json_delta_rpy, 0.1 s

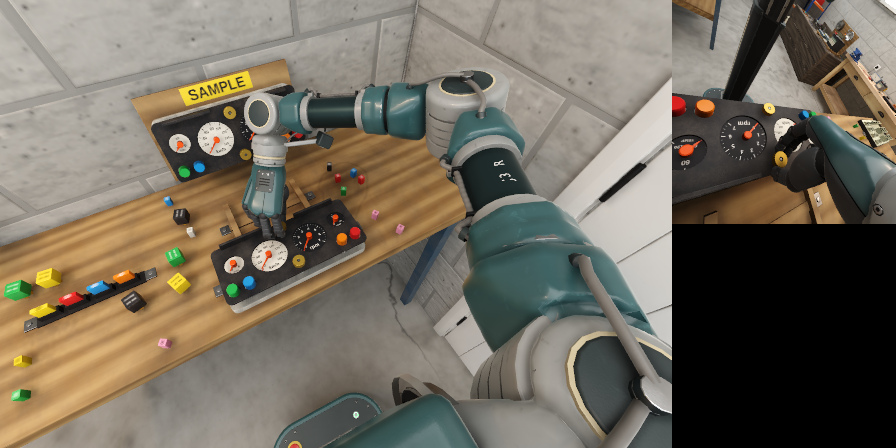R 494 -79 65, 0 0 -100, -82 57 0, 20, tips 15 29 125, 24 64 126, 7 63 126, -10 40 66, -21 39 59. Base. Camera 119 -34 585, 51 -24 -82, -43 -90 0

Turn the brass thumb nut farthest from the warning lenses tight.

{"arm": {"position": {"x": -0.2, "y": -0.1, "z": -0.4}, "rotation": {"roll": 0.0, "pitch": 0.0, "yaw": -1.1}, "grip": 0.03, "thumb": {"thumb_x": 0.9, "thumb_y": 10.0, "thumb_z": -3.1}, "index": {"index_x": -0.6, "index_y": -4.7, "index_z": -1.6}, "middle": {"middle_x": -0.5, "middle_y": -4.5, "middle_z": -1.8}, "ring": {"ring_x": 0.1, "ring_y": 0.0, "ring_z": -1.1}, "little": {"little_x": -0.1, "little_y": 0.6, "little_z": -1.0}}}
